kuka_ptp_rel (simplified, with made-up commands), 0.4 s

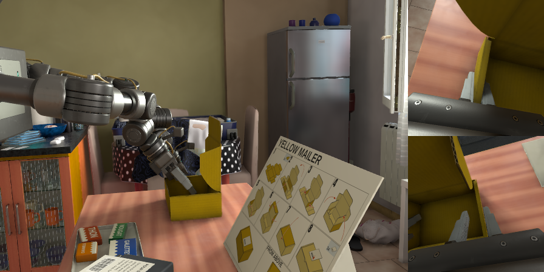R joints 80 21 -92 95 -67 -45 150, 638 -115 109, 61 5 -79, 8 -100 0, 30. L joints 80 10 -107 73 -56 -32 153, 664 104 21, 51 4 -86, 7 -100 0, 9. Torso joints 789. Base. Camera 600 -1280 420, 8 99 -15, 100 -9 -4

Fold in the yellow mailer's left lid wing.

R: PTP_REL {A1 -4.19, A2 -2.17, A3 -3.43, A4 -13.75, A5 12.39, A6 6.01, A7 -13.49}
L: PTP_REL {A1 0.08, A2 -0.19, A3 0.08, A4 0.18, A5 -0.46, A6 -0.34, A7 0.45}
L: GRIP(4.2)
